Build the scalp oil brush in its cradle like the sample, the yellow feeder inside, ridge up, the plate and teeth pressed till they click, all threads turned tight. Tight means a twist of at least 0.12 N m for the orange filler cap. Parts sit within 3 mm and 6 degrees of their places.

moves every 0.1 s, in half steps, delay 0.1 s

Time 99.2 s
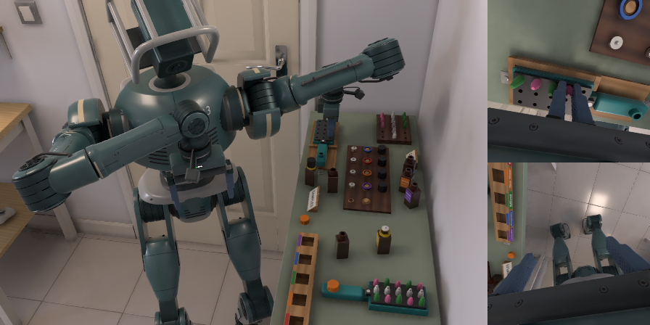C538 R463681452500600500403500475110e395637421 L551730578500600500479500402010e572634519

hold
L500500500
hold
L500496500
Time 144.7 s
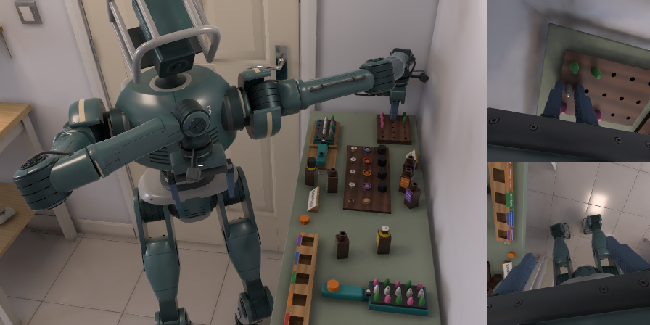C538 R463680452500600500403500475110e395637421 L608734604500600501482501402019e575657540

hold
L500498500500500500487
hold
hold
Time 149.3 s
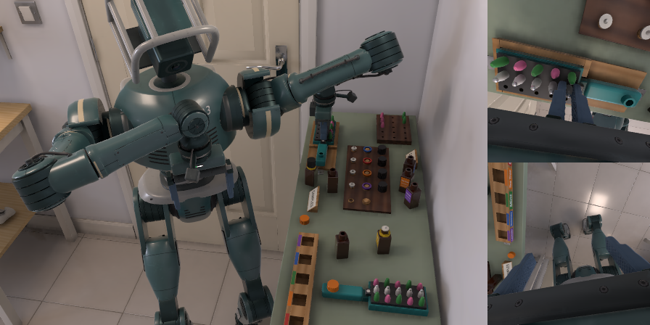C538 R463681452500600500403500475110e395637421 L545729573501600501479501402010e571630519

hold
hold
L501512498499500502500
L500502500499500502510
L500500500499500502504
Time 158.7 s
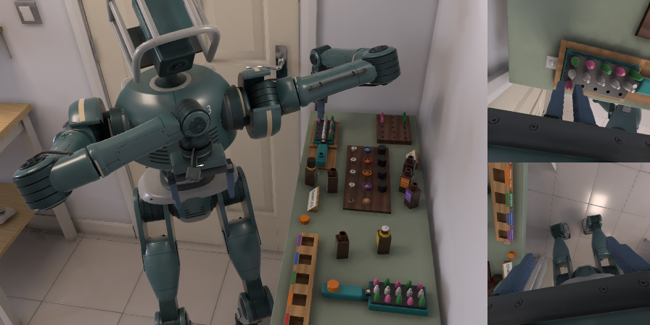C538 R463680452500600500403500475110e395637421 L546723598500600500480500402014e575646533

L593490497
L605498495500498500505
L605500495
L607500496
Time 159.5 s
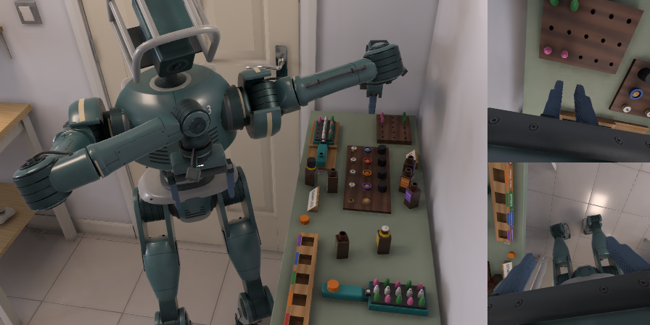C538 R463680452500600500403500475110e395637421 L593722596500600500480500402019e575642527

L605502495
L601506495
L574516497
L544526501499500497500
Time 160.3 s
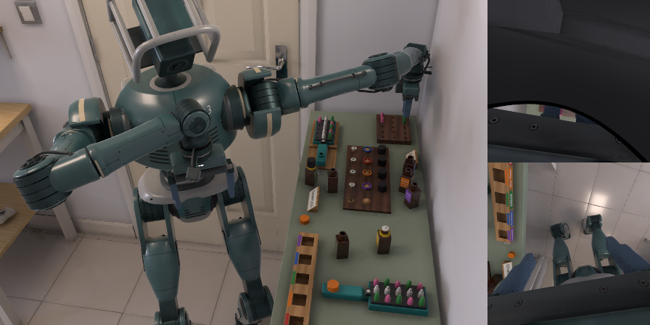C538 R463680452500600500403500475110e395637421 L616726595500600500481500402019e576651535

L500502500
L499512502
L501520503
L501528503
L502530501
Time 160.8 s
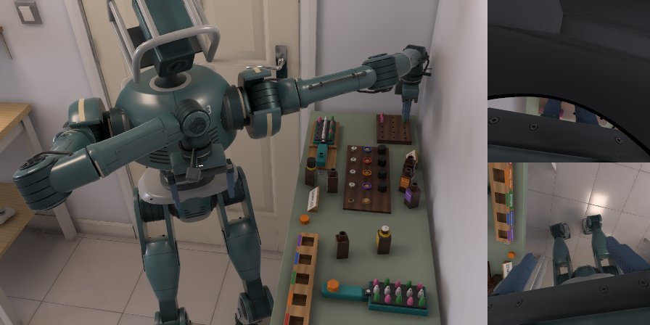C538 R463680452500600500403500475110e395637421 L616729595500600500481500402019e576653536

L500526500
L500518500
L500510500
hold
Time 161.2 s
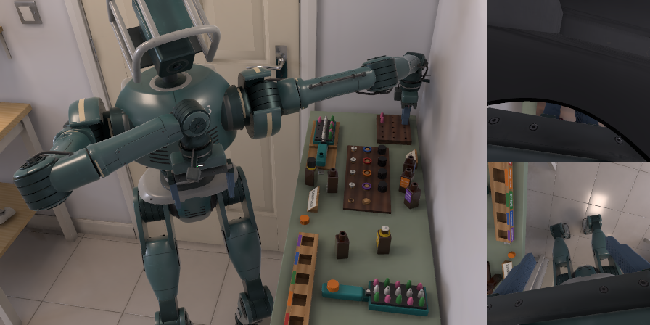C538 R463680452500600500403500475110e395637421 L616734595500600500481500402019e576654537

hold
L500500500500500500487
hold
hold
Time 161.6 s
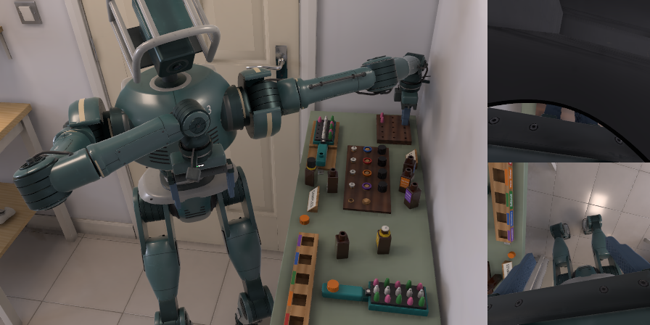C538 R463680452500600500403500475110e395637421 L616734595500600500481500402011e575655537

hold
L500498500
L500490500
L500480500
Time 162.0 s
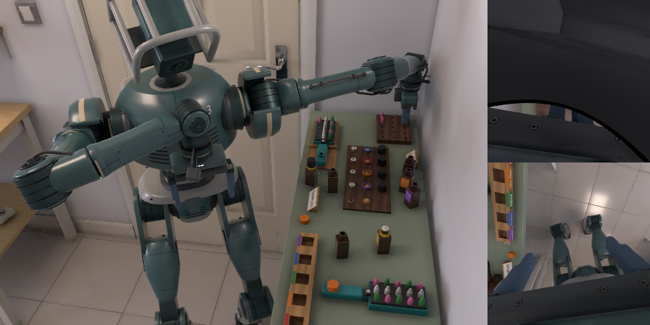C538 R463680452500600500403500475110e395637421 L616734595500600500481500402010e575655537

L500472500
L496462500
L481450500
L462442498
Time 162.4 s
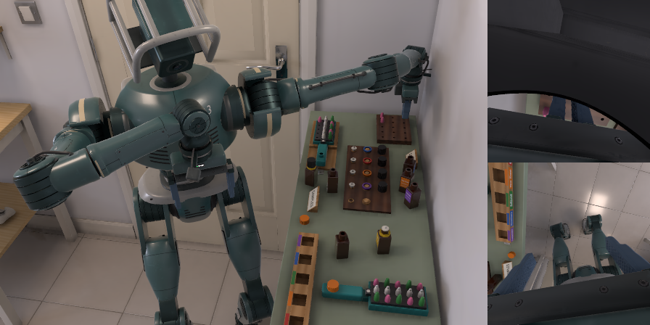C538 R463680452500600500403500475110e395637421 L615727595500600500481500402010e576652535

L435460496e496452467
L414484495
L404498497
L403500496
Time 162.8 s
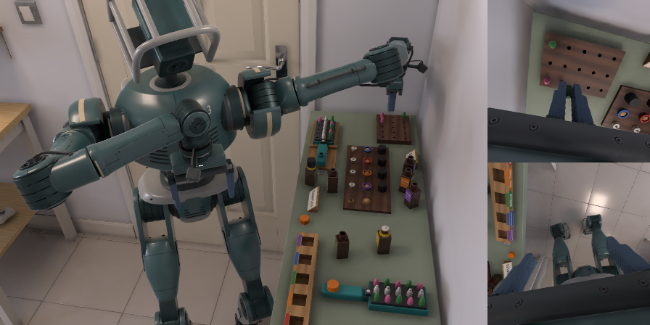C538 R463680452500600500403500475110e395637421 L600720595501600500481500402010e575643528

L403500496
L403500496
L403500496501502503500
L404500497
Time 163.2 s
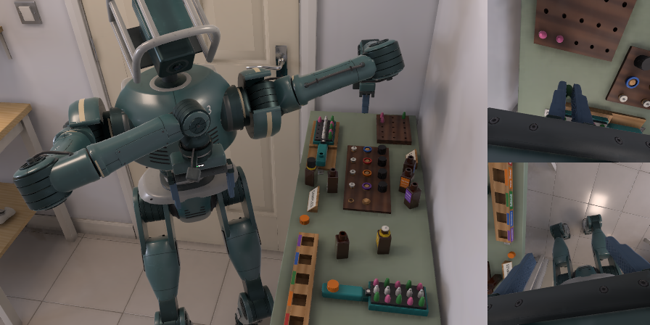C538 R463680452500600500403500475110e395637421 L579719594501600500481500402010e574638524

L403500496
L404500497
L405502495
L410502495
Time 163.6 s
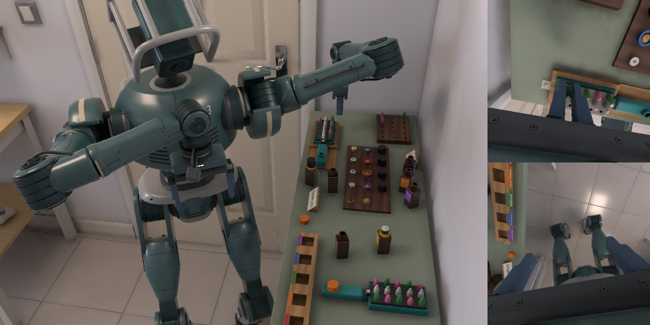C538 R463680452500600500403500475110e395637421 L557719593500600500480500402010e573636524

L429504498
L453506497500502500500
L477506500
L493502500
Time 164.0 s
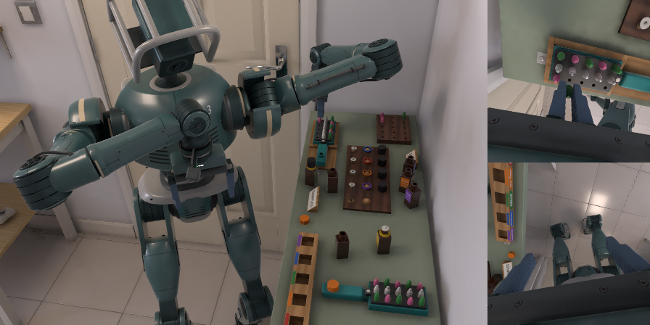C538 R463680452500600500403500475110e395637421 L544720592500600500480500402010e574639528

hold
hold
L501514498
L502528497500498500500
L501530498
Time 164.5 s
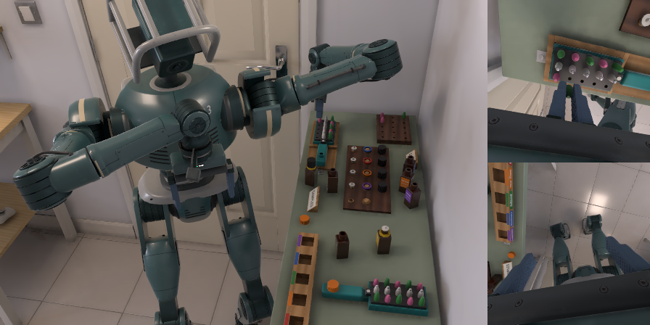C538 R463680452500600500403500475110e395637421 L544722592500600500479500402010e574640529

L500522500
L500516500
L500514500
L500512500
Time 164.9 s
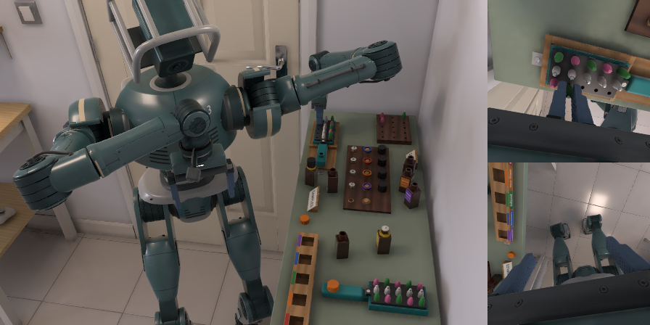C538 R463680452500600500403500475110e395637421 L544727592500600500480500402010e574641530

L500510500
hold
hold
hold
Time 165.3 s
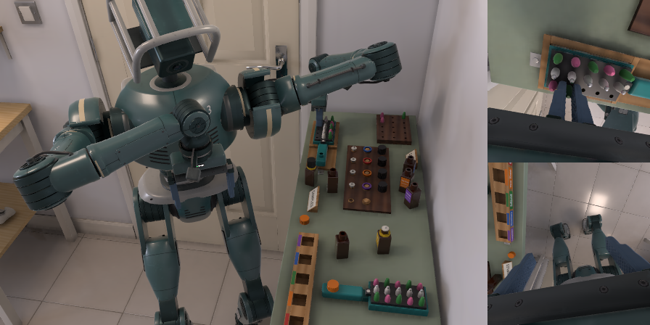C538 R463680452500600500403500475110e395637421 L544729592500600500480500402010e574642531

L500508500
L500516500
L500522500
L500530500
L501530498
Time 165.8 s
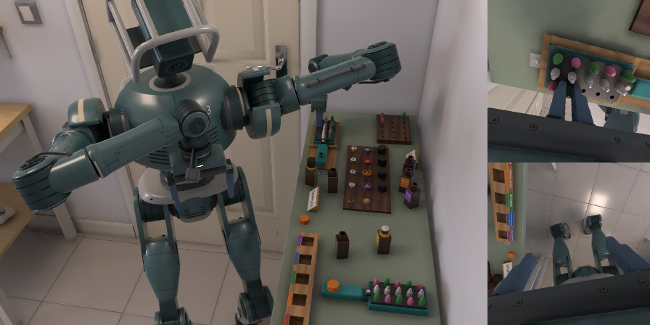C538 R463681452500600500403500475110e395637421 L544729592501600501480501402010e574643531

hold
hold
L500514500
L500502500499500502510
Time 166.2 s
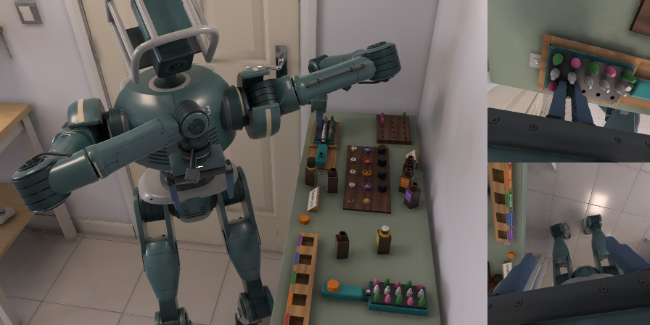C538 R463681452500600500403500475110e395637421 L544730592501600501480501402010e574642531

L500500500499500502505
hold
L500500500
hold
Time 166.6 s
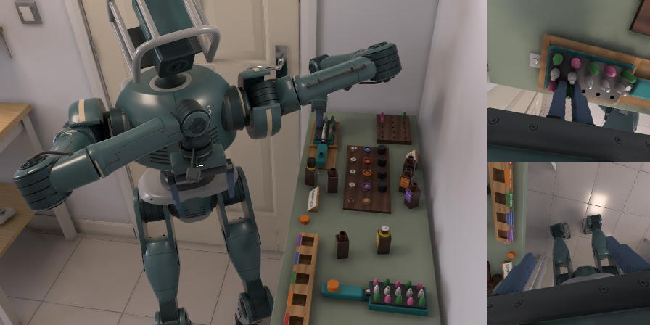C538 R463680452500600500403500475110e395637421 L544730592500600500480500402010e574643531

hold
hold
L500496500
L501490498
L501474498
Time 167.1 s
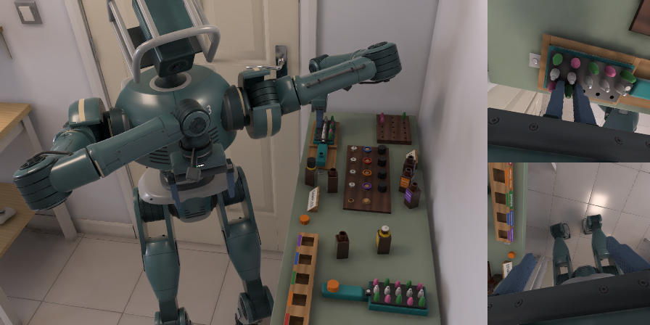C538 R463680452500600500403500475110e395637421 L544729592500600500480500402015e574642531

L504462500
L530464504
L562476509
L586490512
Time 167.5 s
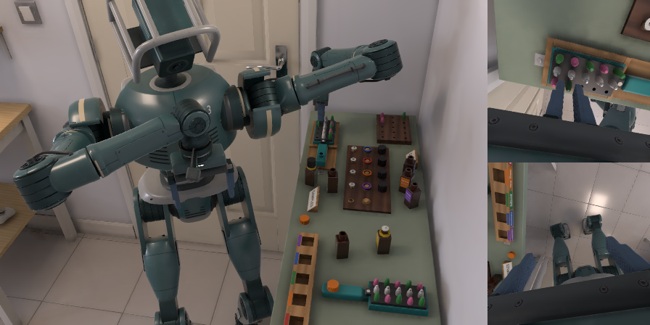C538 R463680452500600500403500475110e395637421 L546723592500600500480500402015e574639528

L595498512500498500504
L598502512
L600502513
L600502513
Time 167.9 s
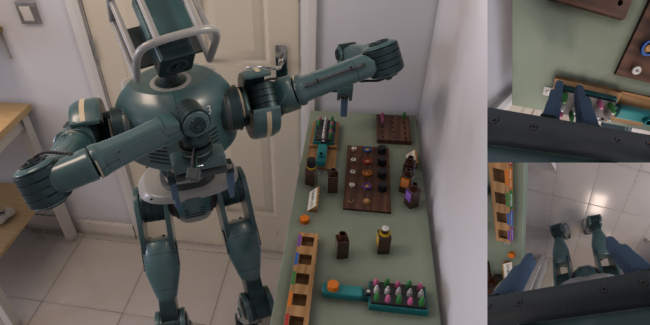C538 R463680452500600500403500475110e395637421 L566721594499600500481500402019e574638525

L597502513
L597502513
L591504512
L567516509499498497500
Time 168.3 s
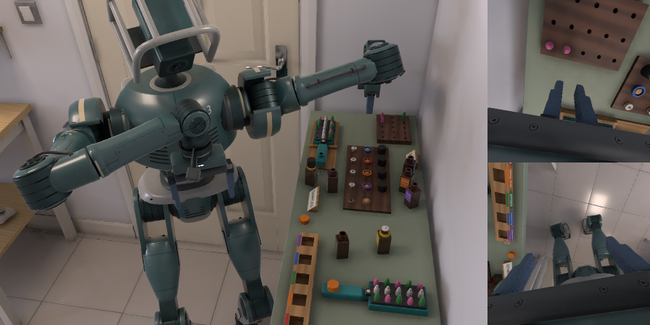C538 R463680452500600500403500475110e395637421 L588722597499600500481500402019e575642528

L539524505
L518518501
hold
hold
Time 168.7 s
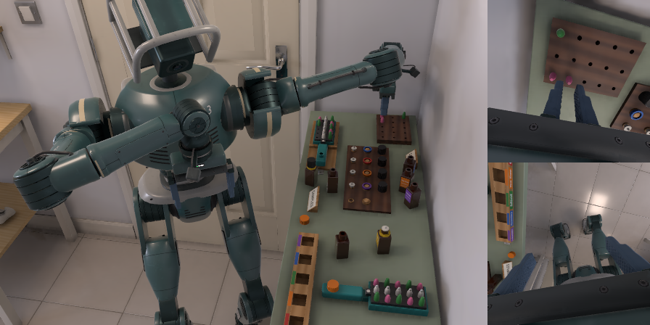C538 R463680452500600500403500475110e395637421 L598725599500600500482500402019e575646531

hold
L497512501
L497524501
L498532499
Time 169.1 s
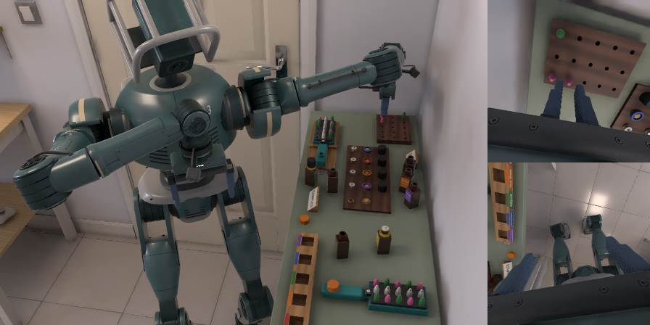C538 R463680452500600500403500475110e395637421 L598726599500600500482500402019e575647532

L500530500
L500526500
L500520500
hold
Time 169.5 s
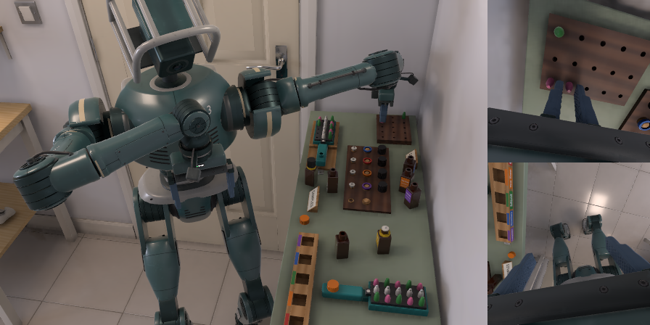C538 R463680452500600500403500475110e395637421 L598733599500600500482500402019e575649533

hold
L500500500500500500487
hold
hold
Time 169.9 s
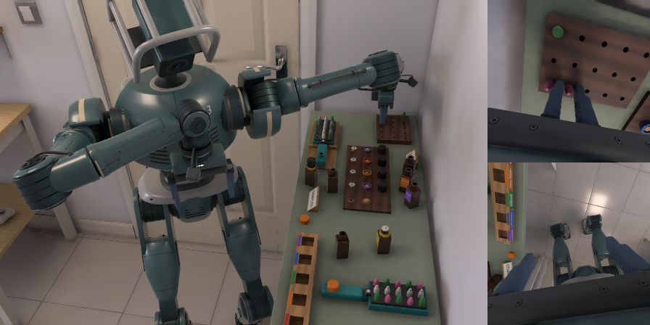C538 R463680452500600500403500475110e395637421 L598734598500600500482500402014e575649533

hold
hold
L500492500
L500480500
L500470500
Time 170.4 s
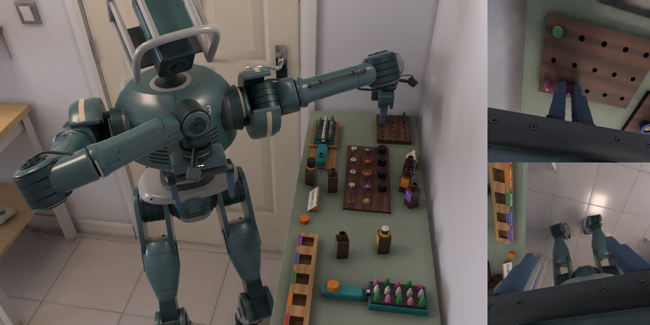C538 R463680452500600500403500475110e395637421 L598733598500600500482500402010e575649533

L497462498
L480448495
L457442491e493458473
L429458483
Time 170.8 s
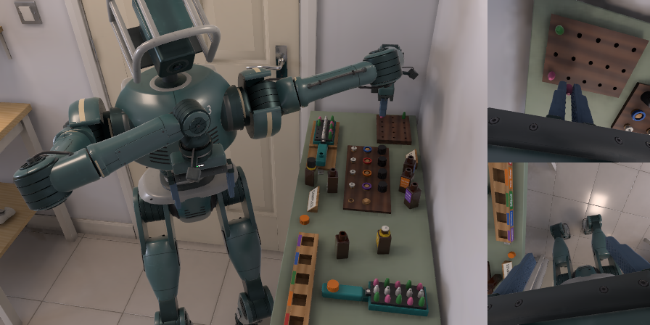C538 R463680452500600500403500475110e395637421 L596725598500600500482500402010e575645530

L406484479499502502500
L397498478501502503500
L398502476
L396502475
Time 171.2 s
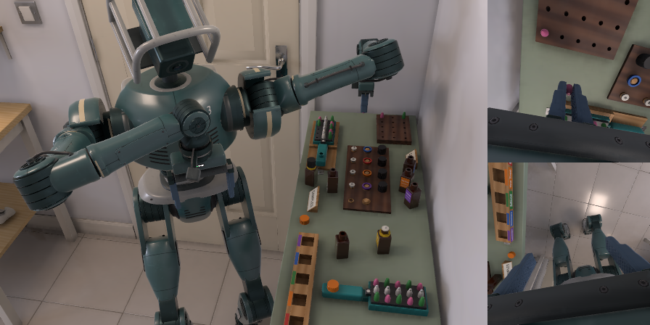C538 R463680452500600500403500475110e395637421 L578719594500600500481500402010e573637524

L396500475
L395500477500502500500
L401502478
L422504482
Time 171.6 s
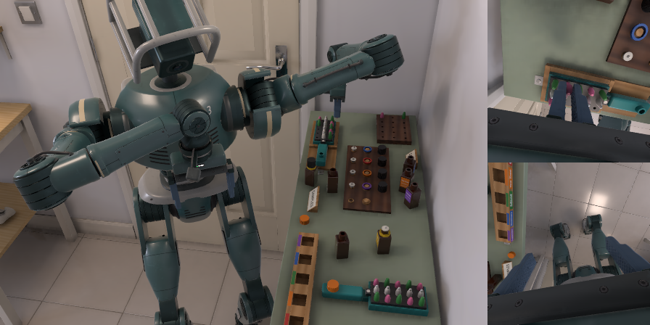C538 R463680452500600500403500475110e395637421 L555719589501600500480500402010e572633522

L447506487
L473504495
L491502499
hold
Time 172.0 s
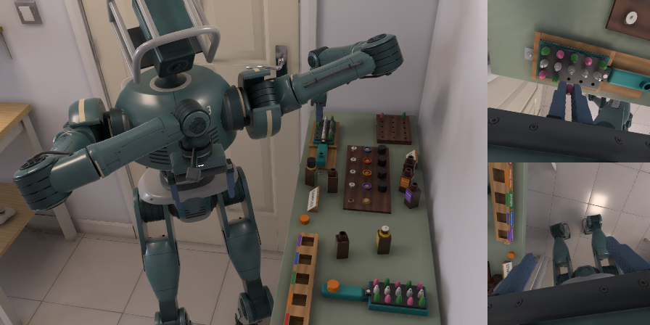C538 R463680452500600500403500475110e395637421 L542720586500600500480500402010e572634524

hold
L500516500
L502530501
L502530501
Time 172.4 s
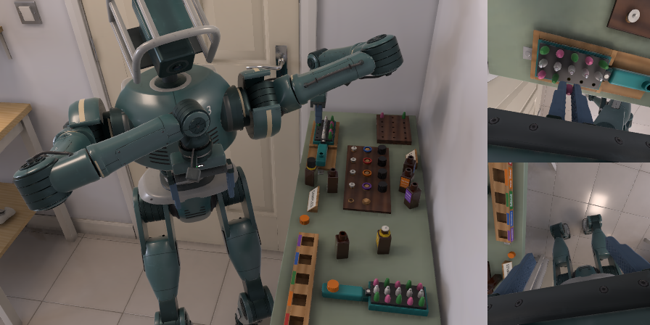C538 R463680452500600500403500475110e395637421 L542723586500600500480500402010e573635525

L500522500
L500516500
L500514500
L500512500
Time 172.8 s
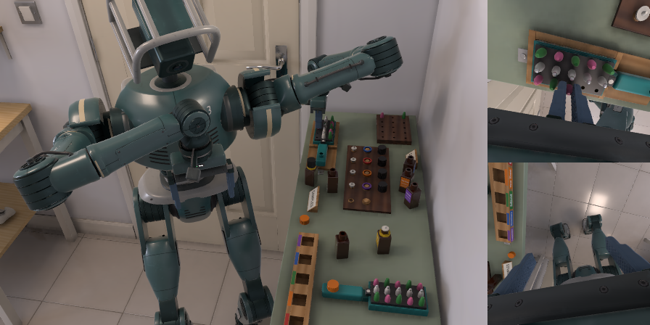C538 R463680452500600500403500475110e395637421 L542727586500600500480500402010e573637527

L500508500
L500504500
hold
hold
L500508500
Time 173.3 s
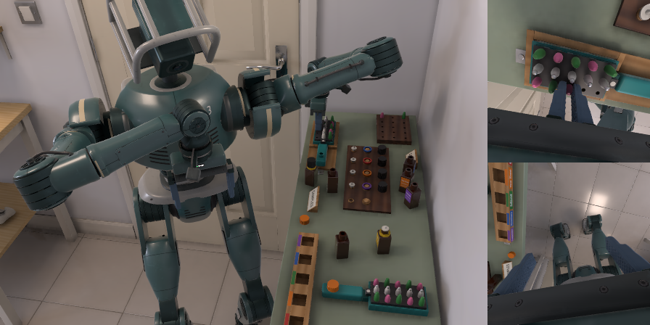C538 R463680452500600500403500475110e395637421 L542729586500600500480500402010e573638528

L500516500
L500524500
L500530500499500502500
L500530500
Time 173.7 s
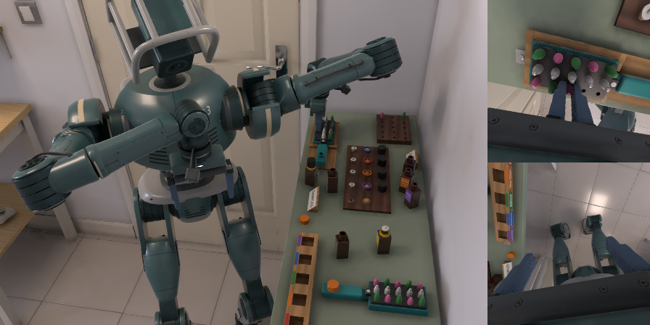C538 R463681452500600500403500475110e395637421 L542729586501600500480501402010e573638528

hold
hold
hold
L501514498
L501502498499500502510
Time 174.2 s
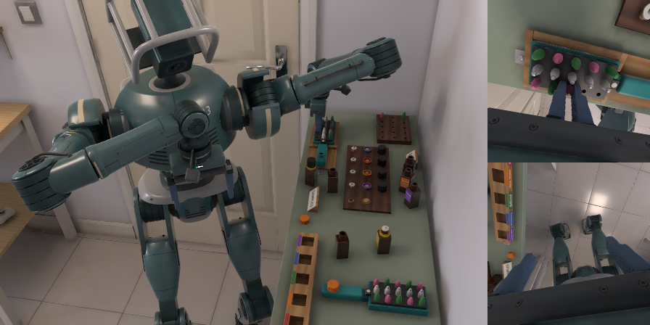C538 R463681452500600500403500475110e395637421 L542730586500600500480500402010e573638528

L500500500500500500504
L500500500
hold
hold
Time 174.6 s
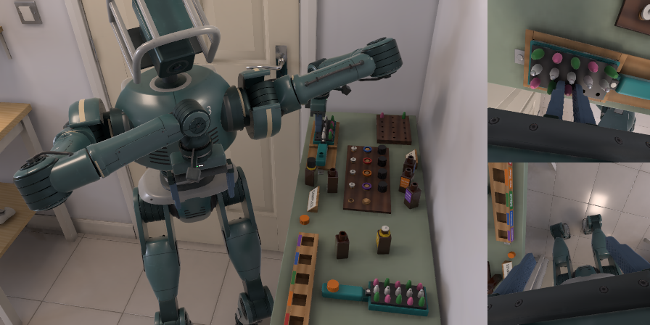C538 R463680452500600500403500475110e395637421 L542730586500600500480500402014e573638528

L500496500
L500490500
L500474500
L504462500
L532464505
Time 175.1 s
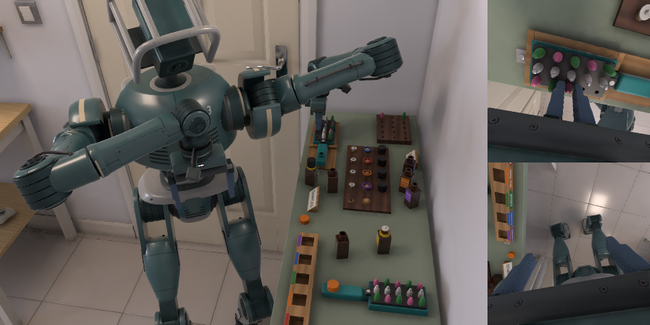C538 R463680452500600500403500475110e395637421 L542727586500600500480500402014e573637527

L562476514
L584488520
L594498521500500500505
L599500522
